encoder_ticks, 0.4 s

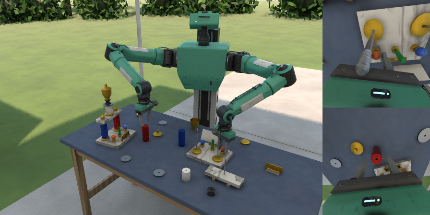R joints 111 43 -124 106 -81 67 -18, 571 -231 128, 1 0 -100, 97 -26 1, 60. L joints 97 39 -118 95 94 -66 20, 613 227 51, 0 0 -100, -56 -83 0, 33. Torso joints 538. Base. Camera 1886 343 869, -86 -31 -42, -33 95 -3
3306,2532,642,3253,1132,2815,1846,60,3156,2492,704,3126,3118,1298,2272,33,538,0,0,2048

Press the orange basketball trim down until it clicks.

3306,2532,642,3252,1132,2815,1845,60,3183,2503,724,3138,3138,1261,2268,33,538,0,0,2048
